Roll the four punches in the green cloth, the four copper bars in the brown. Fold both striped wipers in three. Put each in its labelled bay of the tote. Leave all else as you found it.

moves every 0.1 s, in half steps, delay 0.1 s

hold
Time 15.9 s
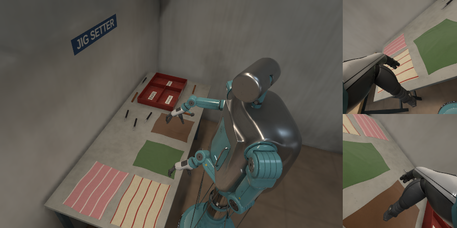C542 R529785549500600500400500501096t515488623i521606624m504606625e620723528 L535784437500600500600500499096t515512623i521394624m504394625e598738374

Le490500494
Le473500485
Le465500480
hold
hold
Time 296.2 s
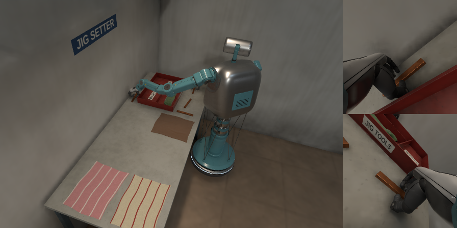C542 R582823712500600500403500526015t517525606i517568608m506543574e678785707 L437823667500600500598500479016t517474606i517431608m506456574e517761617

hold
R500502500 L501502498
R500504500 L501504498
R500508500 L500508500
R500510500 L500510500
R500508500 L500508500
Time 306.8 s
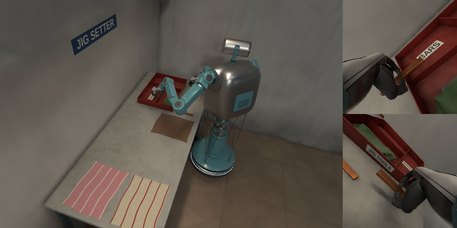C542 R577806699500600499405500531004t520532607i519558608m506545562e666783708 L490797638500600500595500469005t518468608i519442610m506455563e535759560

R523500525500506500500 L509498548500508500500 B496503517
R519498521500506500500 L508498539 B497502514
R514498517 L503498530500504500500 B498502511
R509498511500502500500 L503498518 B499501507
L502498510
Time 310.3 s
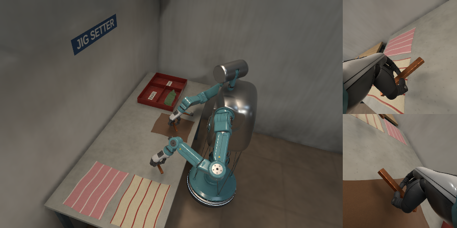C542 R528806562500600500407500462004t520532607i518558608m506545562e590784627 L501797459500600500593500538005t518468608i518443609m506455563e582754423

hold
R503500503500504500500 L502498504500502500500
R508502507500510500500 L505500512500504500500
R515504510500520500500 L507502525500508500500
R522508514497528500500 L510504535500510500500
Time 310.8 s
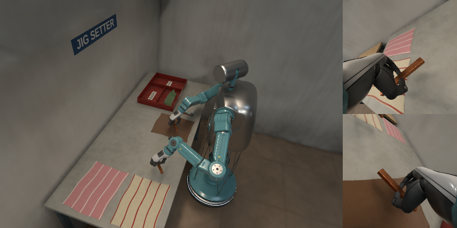C542 R528807563500600500406500465004t520532607i518558608m506545562e591784627 L501797460500600500593500536005t517468608i518443609m506455563e582754423

R524510515497532500500 L511504542500512500500
R524510518500532500500 L512504545500514500500
R524510515500532500500 L513506546500516500500
R524512515500532500500 L515506547502516501500
R522514514498528499500 L515506547503516500500
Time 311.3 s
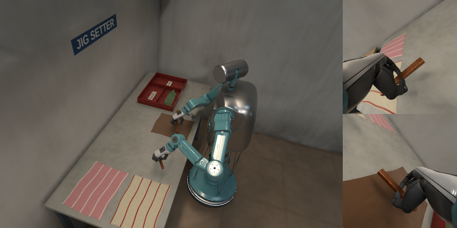C542 R534809566500600499401500489004t520532607i518558608m506545562e598789626 L504798470500600499596500527005t517468608i518443609m506455563e579753424

R519512514498526499500 L513506549501516498500e480498504
R517512514500522500500 L513506549500516500500e479500506
R516512512500518500500 L513506549500516500500
R513514509500512500500 L516506548500516500500
R510514506500508500500 L516506548502516501500
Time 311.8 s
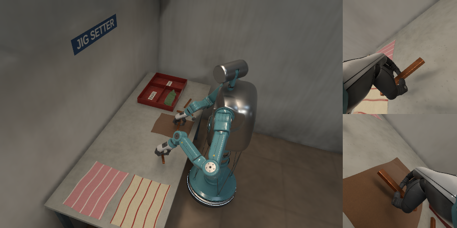C542 R539813570500600498401500512004t520532607i518558608m506545562e603792624 L507800482500600500599500513005t517469608i518443609m506455563e574755426

R506514505 L516506548503516500500
R506512505 L516506548501516498500
R505512504 L516506548500518500500
R506512502t499513493 L515506547500518500500
R504514501 L515506547500516500500
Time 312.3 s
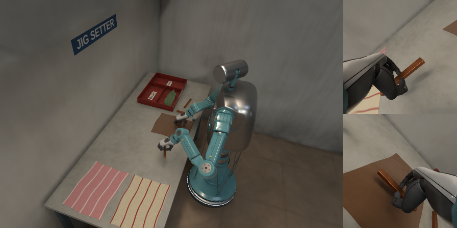C542 R541817572500600497402500517004t520532607i518558608m506545562e607794625 L512802496500600500600500497005t517469608i518443609m506455563e571762430

R503514503 L516506548501516498500
R503514503 L516508548502518501500
R503512503 L516506546502516501500
R502510501 L512504535500512500500
L507502522500508500500
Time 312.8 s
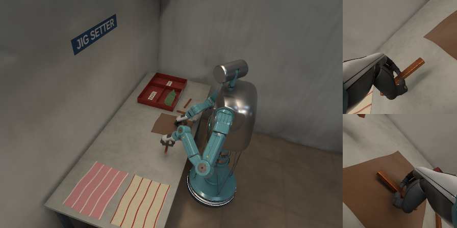C542 R542821572500600497401500517004t519532607i518558609m506545562e609794626 L516805508500600500598500482005t517469608i518443609m506455563e569770437

R500502500
hold
L500498500
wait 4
R500500500500502500500
R500502500500506500500t499513493
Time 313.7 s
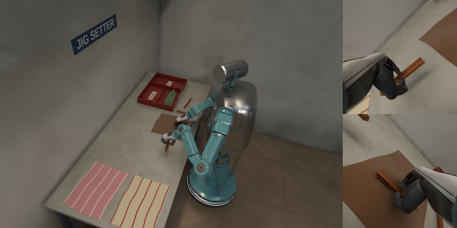C542 R542822572500600497401500517004t519532607i518558609m506545562e609794626 L516805511500600500598500478005t517469608i518443609m506455563e568771439

R500502500500506500500
R500502500499506502500
R500504500499506502500e500498500
R500504500500506500500 Lt498491494i504516488
R500502500500504500500
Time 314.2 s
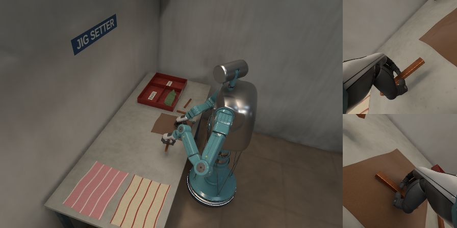C542 R542823572499600497402500522004t518532607i518559609m506545562e610795625 L516805511500600500598500478005t517469608i518443609m506455563e568771439

R501502498500504500500
hold
hold
hold
R500500500t500506497i501493496
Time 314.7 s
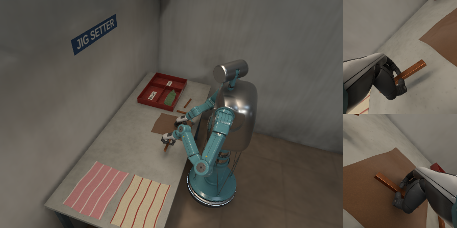C542 R542824572499600497403500525004t517532607i518559609m506545562e610795624 L516805511500600500598500478005t516468608i518442610m506455563e568771439

Rt500501500i500499500
Rt500499500i500501500
Rt500498500i500502500
Rt500497500i500502499
Rt500497501i500503500
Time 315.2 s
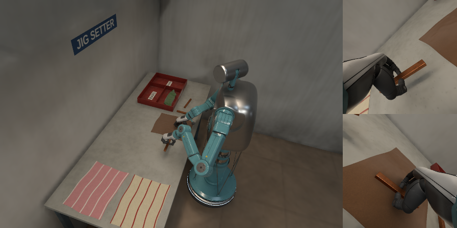C542 R542824572499600497403500525007t517531608i518561609m506545562e610795624 L517805511500600500598500478005t516468608i518442610m506455563e568771439

Rt500493499i499508499m500499504
Rt500496499i499506500m500498507
Rt500499498i499504499m500498507
Rm500500506
Rt500501500m500501505
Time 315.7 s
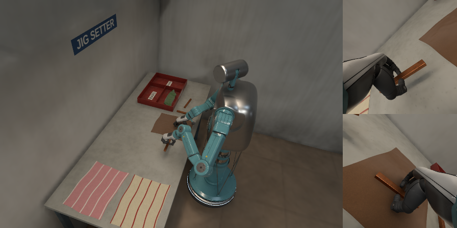C542 R542824572499600497403500525015t517525606i517568608m506542570e610795624 L516805511500600500598500478005t516468608i518442610m506455563e568771439

hold
hold
Rm500500501
R500498500t500499500i500501500
R500494500 Lt501492495
R500486500
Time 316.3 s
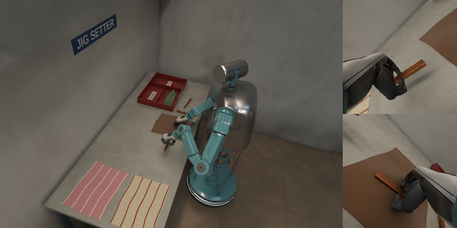C542 R542823572499600497403500525015t517526607i517568608m506543574e610795624 L516805511500600500598500478005t516468608i518442610m506455563e568771439

R502478501
R502470501
R499464502
R499470502
hold
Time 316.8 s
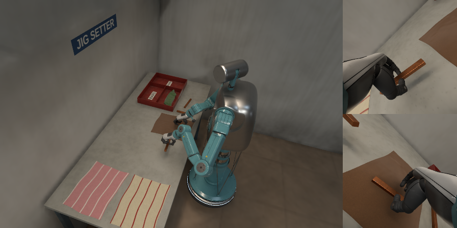C542 R542816573499600497403500525016t517525607i517569608m506543574e608794623 L517805511500600500598500478005t516469608i518443609m506455563e568771439

hold
hold
R502498507 L502498507500500497500
R505496515 L504500517501500493500t500493496i504515490
R509494532500502500500 L508502531502500489500t500494496i503514490
R513492546500504500500 L511500542502500486500
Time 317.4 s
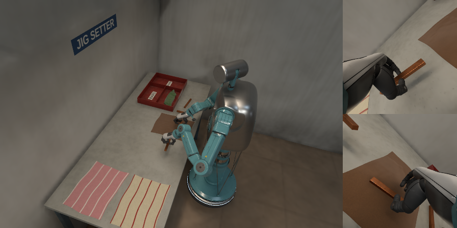C542 R542815574499600497403500525016t517525607i517569608m506543574e608794624 L517805513502600500598498478005t516469608i518443609m506455563e567773440

R515492553501504498500e517494541 L513500549502500486500t500495496i503513490
R514492554501504498500e516492543 L515502550503500484500i502513491
R512492553501504498500e520490541 L513504549503500484500
R515494553501504498500e524490539 L512502547503498484500
R515494553500504500500 L513502546502498486500t499496497
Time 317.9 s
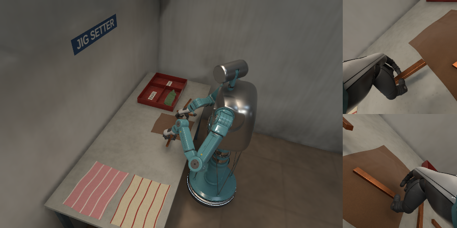C542 R546813587500600498404500528016t517525607i517569608m506543574e613792634 L521806525515599503596486478005t517469608i520443609m506455563e561780453

R514496554502506501500 L513506546503500487500i501512491
R514496554 L513506546502500489500
R515496553501504498500 L513506546502500489500t500496497
R515498553501504498500 L513506543502500489500i496510493
R514500554501504498500 L513506543504500490500
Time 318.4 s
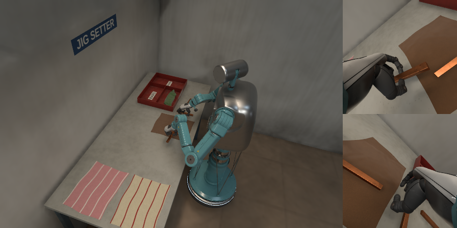C542 R550812601499600499405500532016t517525607i517569608m506543574e620789644 L525808537527596505594475478004t515469608i525444608m506455563e557785466

R514498554501504498500 L513506543502500491500
R514498554500504500500e531474540 L511506542501498493500t501496497i501512492
R514500554500504500500e533472542 L513506540501498493500
R514500554500504500500e534470537 L513506540502500494500
R515500553500504500500e534468535 L511506539
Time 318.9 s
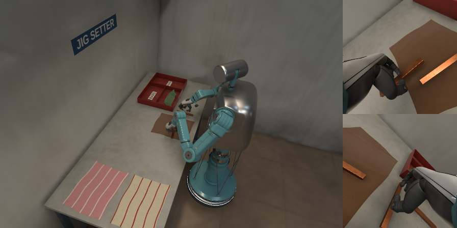C542 R553812615500600499406500535016t517525607i517569608m506543574e629783655 L528810548535594506592467479005t517469608i518443609m506455563e556788477

R515500553500504500500 L511506539501500498500
R515500553500504500500 L513508537
R514500554502506501500 L513508537
R514504554 L514510536
R514508554500504500500 L514510536
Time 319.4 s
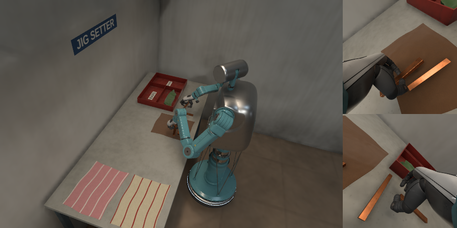C542 R557812629500600499408500539016t517525607i517569608m506543574e638775663 L531812558536593507591466478005t517469608i518443609m506455563e556789485

R514508554500504500500 L514510533
R512510553500504500500 L514510533
R512512553500504500500 L513512530e500498521
R514514552500504500500 L513512530e491492516
R514514552500504500500 L513512530e484488512
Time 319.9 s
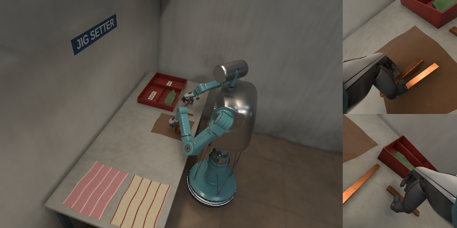C542 R560814643500600499409500542016t517525607i517569608m506543574e647764670 L535815567536593507591466478005t517469608i518443609m506455563e557790492

R513516549500504500500 L513512527e481488510
R510512538 L511508520e483490507
R506506524500502500500 L506506511e486492504
R504504511 L503502505
hold
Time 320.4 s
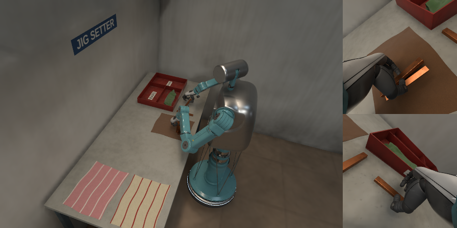C542 R563817654500600499410500545016t517525607i517569608m506543574e651756673 L538818573536593507591466478005t517469608i518443609m506455563e553787495

hold
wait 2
R500502500 L498500499
R500504500 L498502499500502500500
R500508500 L497504500500504500500
R502512501 L499506502500504500500
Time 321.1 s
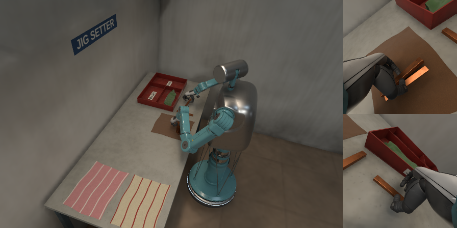C542 R563818654500600499411500545016t517525607i517569608m506543574e651756673 L538818573536593507591466478005t517469608i518443609m506455563e553787494

R502512501501500498500 L499506502500504500500
R502512501 L500506500500504500500
R499510502 L498506499500504500500
R502512501 L497508500500504500500
R502510501 L497508500500504500500
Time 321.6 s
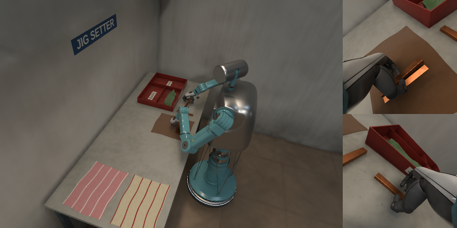C542 R563821655501600500411501545016t517525607i517569608m506543574e651758672 L538820573537593506590466474005t517469608i518443609m506455563e553787494

R500510500 L499504502500504500500
R500506500502500501500 L500502500
R500504500
hold
Lt499495496
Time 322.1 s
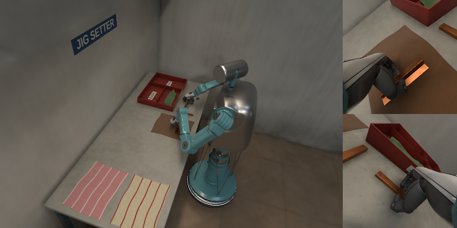C542 R563823655500600501411500545016t517525607i517569608m506543574e652759672 L537822573537593505590466472005t517469608i518443609m506455563e553787493

hold
hold
L499502502t500496497i502509495
L499504502t500499499i501503498
Lt500501500i500499500
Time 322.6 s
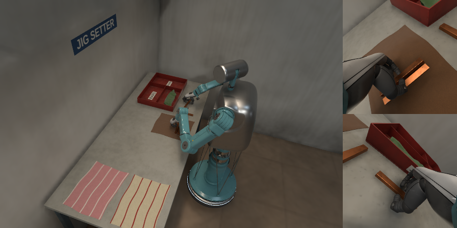C542 R563823655500600501411500545016t517525607i517569608m506543574e652759672 L537822573537593505590466472005t517469608i518442609m506455563e553787494

Lt500502500
Lt500503500i499498499
Lt500503501i499497500
Lt500506502i499492500m500500502
Lt500506500i499491500m500501505
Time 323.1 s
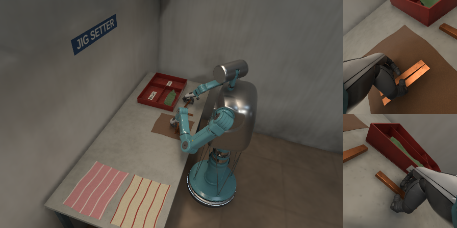C542 R563823655500600501411500545016t517525607i517569608m506543574e652759672 L537822573537593505590466472008t517471607i518441608m506455563e553787494

Lt500505499i499491499m500502507
Lt500504498i499493500m500501507
Lt500499499i499494500m500500505
L498500499t500497499m500499504
L498494499
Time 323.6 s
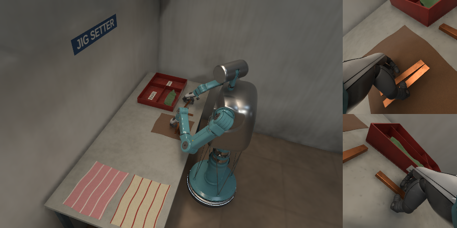C542 R563823655500600501411500545016t517525607i517569608m506543574e652759672 L537822573537593505590466472018t517477607i517432607m506457572e553787494

L498488499t500499500
L500480500t500498499i501504499m500500499
L500474503t500500501i500502500m499500500
L502470504t500498500m500501500
L502470507t500496499i500503500m500500498
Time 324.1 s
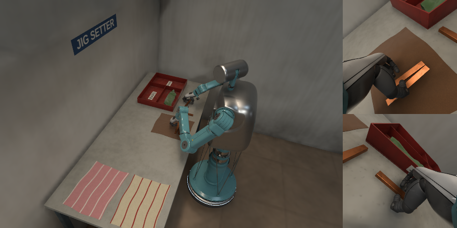C542 R563823655500600501411500545016t517525607i517569608m506543574e652759672 L537819573537593505590466472016t517474606i517431607m506456574e552787494

L502480504t500501500i500500501m500500501
Lm500500501
L500498500
hold
hold
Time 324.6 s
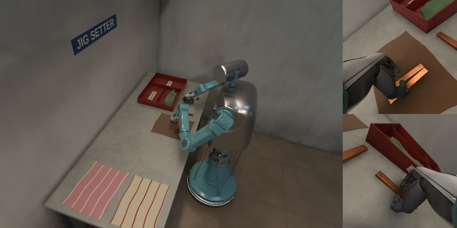C542 R563823655500600501411500545016t517525607i517569608m506543574e652759672 L538814574537593505590466472016t517475606i517431608m506457574e551786496

L502500504500506500500e490490499
L504498511500512503500e482484500
L507496519500520506500e475480505
L510494528501528508500e478482513
L512494532502534510500e484484515
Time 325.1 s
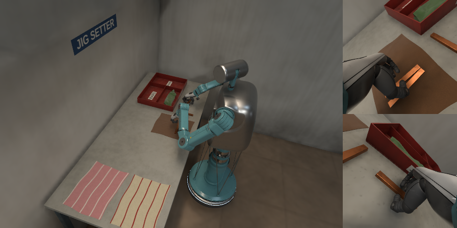C542 R563823655500600501411500545016t517525607i517569608m506543574e652759671 L538814577534594501587468463016t517475606i517431608m506457574e548783497

L514496533502536510500
L514496533502534510500
L514496533502534510500
L514498533503534508500
L512498532503536508500
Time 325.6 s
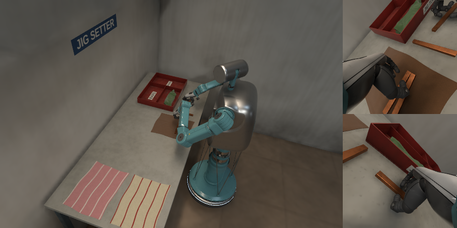C542 R563823655500600501411500545016t517525607i517569608m506543574e652759671 L542813585525597493574476437016t517475606i517431608m506457574e545780502

L512498532503536508500
L514498533503534508500
L514500533503534505500
L514498533503534505500
L514498533503536505500
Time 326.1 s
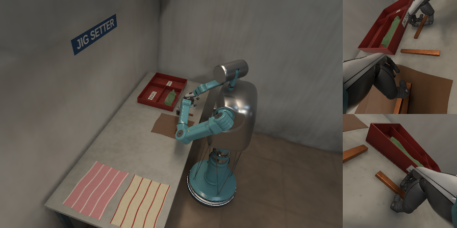C542 R563823655500600501411500545016t517525607i517569608m506543574e652759671 L544812594515598489551482416016t517475606i517431608m506457574e543777507

L514500533506536505500
L514500533505534504500
L514500533505534504500
L514500533506536502500
L512502532507536504500
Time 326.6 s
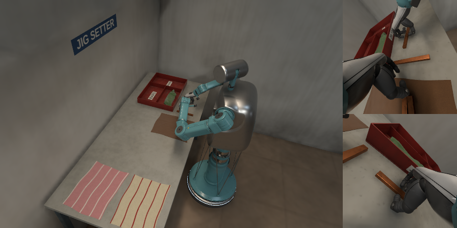C542 R563823655500600501411500545016t517525607i517569608m506543574e652759671 L548812602507599489523487403016t517475606i517431608m506457574e542774512

L512504532509534502500
L514504533509534502500
L512504532507534501500e496484523
L512504532509534502500e492476525
L512506532509534502500e489470525
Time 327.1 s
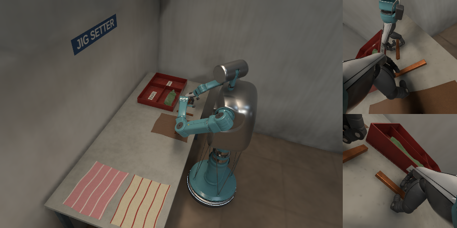C542 R563823655500600501411500545016t517525607i517569608m506543574e652759671 L551813611502600494492494401016t517475606i517431608m506457574e542771518

L515510532509534502500e492470527
L510518528507530501500e495476527
L507524522506522500500e500482524
L505532512503512500500e501488517
L503534505e505500510
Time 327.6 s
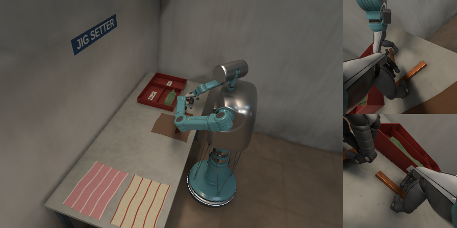C542 R563823655500600501411500545016t517525607i517569608m506543574e652759672 L554818618500600499467500406016t517475606i517431608m506457574e540764525

L500530500e506508502
L500520500
L500508500
hold
hold
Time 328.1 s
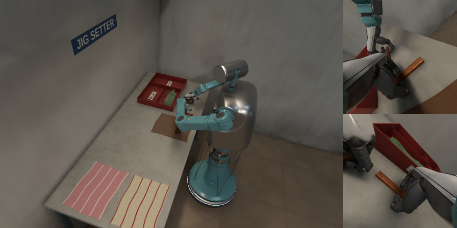C542 R563823655500600501411500545016t517525607i517569608m506543574e652759672 L554823619500600500466500406016t517475606i517431608m506457574e541765526

R500502500 L500502500
R500506500 L500506500
R500508500 L500510500
R500508500 L500510500
R500506500 L500508500
hold
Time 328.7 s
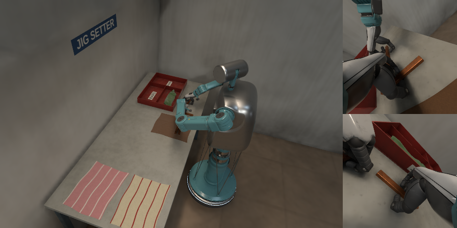C542 R563824655500600501411500545016t517525607i517569608m506543574e652760671 L554824619500600500466500406016t517475606i517431607m506457574e542765526

hold
hold
L501502498
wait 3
Rt500505500i500495501 Lt500495500i500504501
hold
Ri501495500 Li500505500
Ri501495500 L498504499t500498500i500505500
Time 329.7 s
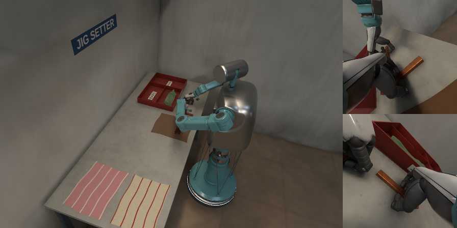C542 R563824655500600501411500545011t517528607i517565608m506543574e652760671 L554824619500600500466500406011t517472606i517434608m506457574e542766526

Rt501501500i501495500 Li500505500
Rt500502500i500495500 L498502499t500498500i500504500
Rt501503500i499500500 Lt500497500i500504501
Rt500502500i500501500 Lt500497500i500500501
Rt500501499i500498499 Lt500500499i500501499
Rt500503498i501494498m500500497 Lt501498498i501503498m500500498
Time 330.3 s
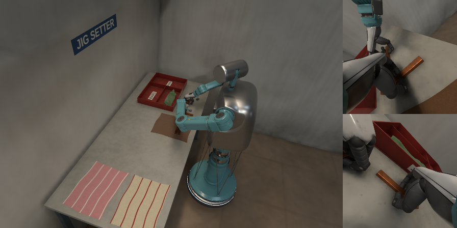C542 R563824655500600501411500545005t517532607i518560608m506543574e652760671 L554824619500600500466500406005t517468607i518440608m506457574e542765526

Rt501505497i502492497 Lt501495497i501506497m500500497
R500502500i501494497m500500497 Lm500500497
Rt501506497i501493497m500500497 Lt500494498i501507498m500500497
R500502500m500500497 Lm500500497
Rm500500497 Lm500500497
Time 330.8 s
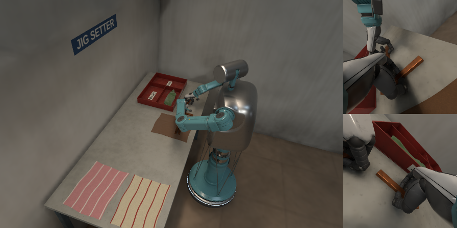C542 R563825655500600501411500545004t518532606i518559607m507543570e652760671 L554824619500600500466500406004t518467606i518440607m506457570e542766526

Rm500500497 Li501507497m500500497
Lm500500497
Rm500500497
Lm500500497
hold
Rt500506497m500501498
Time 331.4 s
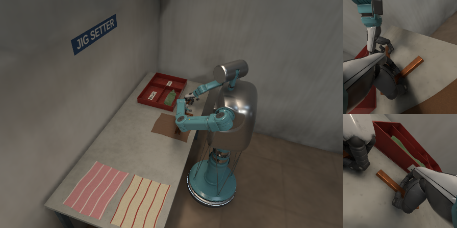C542 R563824655500600501410500545004t518533606i518559607m507543565e652760671 L554824619500600500466500406004t518467606i518440608m506457565e542765526

Lm500499499
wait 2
R500498500 L498500499
R500494500 L498494499
R499488502 L500488500
R499482502 L502482501
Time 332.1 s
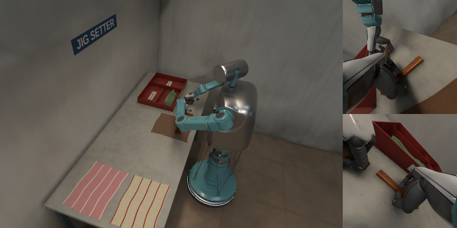C542 R563824655500600500411500545004t518533606i518559608m507544563e652760671 L554824618500600500466500406005t518467606i518440608m506456563e542765526

R500478500 L500480500
R500478500 L500480500
R500478500 L500478500
R500480500 L500478500
R500486500 L500484500
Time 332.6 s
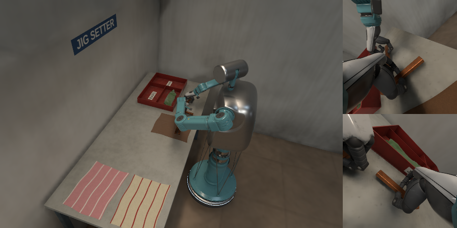C542 R563819655500600501411500545004t518533606i518559608m507544563e652757673 L554820619500600500466500406005t518467607i518441608m506456563e540764526

R498494499
hold
hold
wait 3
L502500501
hold
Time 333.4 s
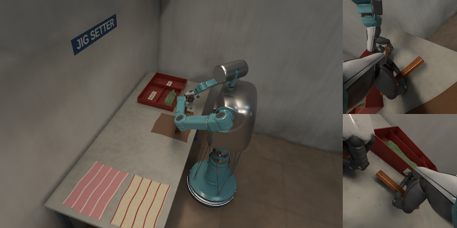C542 R563818655500600501411500545004t518533606i518559608m507544563e651756673 L554818619500600500466500406005t518467607i518441608m506456563e540763526

hold
hold
L498496496500496500500
R501496498 L498494490500490500500
R500494497498498499500 L496492480500482500500
R498494493 L494492473500474500500
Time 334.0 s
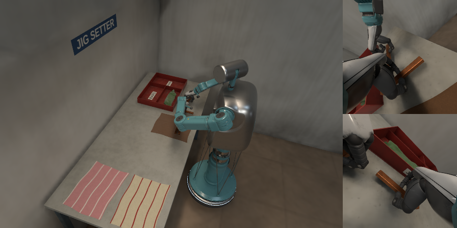C542 R563818655500600500411500545004t518533606i518559608m507544563e651756673 L554817617500600500471500404005t518467607i518441608m506456563e539763525

R497494492498496499500 L492492469500470500500
R497494492498496499500 L492490469500470500500
R498494493500496497500 L492490469500468500500
R498494490500496497500 L494492471500468500500
R496494489498496496500 L494492471500470500500
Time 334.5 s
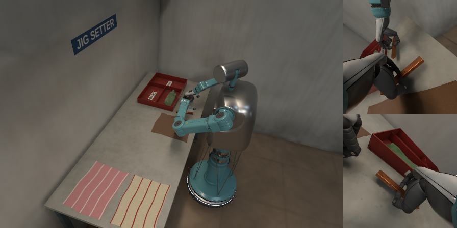C542 R563817653502600500409502542004t518533606i518559608m507544563e650756673 L552816610500600500495500400005t518467607i518441608m506456563e537766515

R495496488497496497500 L492492469500470500500
R496496489498496499500 L492494469500468500500
R496494489500496497500 L494496471500468500500e501512477
R495494488500496497500 L492496469500470500500
R495496485497496497500 L492496469500470500500
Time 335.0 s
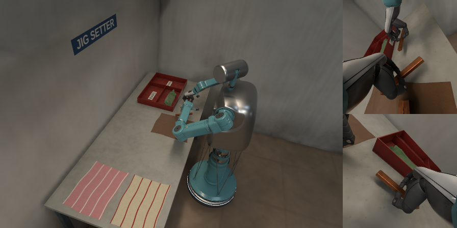C542 R562816650505600499408505538004t518533606i518559608m507544563e648758673 L550814602500600501526501403005t518467607i518441608m506456563e537770508

R495496485497496497500 L492498469500470500500
R496496486498496496500 L494498471500470500500
R496496486500496497500 L492498469499468502500
R495496485498496496500 L493500468498468499500
R493496483498496496500 L493500468500470500500
